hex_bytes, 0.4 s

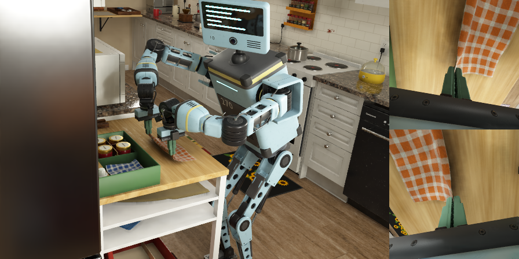R -174 796 1843, 8 100 5, -86 9 -50, 2. L -50 796 1630, 8 100 4, 87 -9 49, 2. Base. Camera 848, 2 39 92, 100 -6 0

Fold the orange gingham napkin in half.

7FF9A793A800800800F8180A65892F800800800F8D800800800
